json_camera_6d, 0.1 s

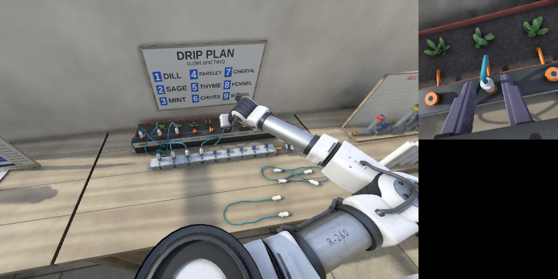R 89 -66 702, -10 10 99, 99 -11 11, 30. Base. Head -9 46. Camera 574, 0 -69 -72
{"arm": {"position": [0.089, -0.066, 0.702], "rotation": [-0.120, -0.989, 0.090, 0.988, -0.109, 0.112], "gripper": 0.030}, "base": [0.000, 0.000, 0.000], "head": [-0.155, 0.809]}

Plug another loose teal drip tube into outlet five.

{"arm": {"position": [0.088, -0.068, 0.672], "rotation": [-0.113, -0.989, 0.091, 0.989, -0.103, 0.106], "gripper": 0.030}, "base": [0.000, 0.000, 0.000], "head": [-0.155, 0.809]}
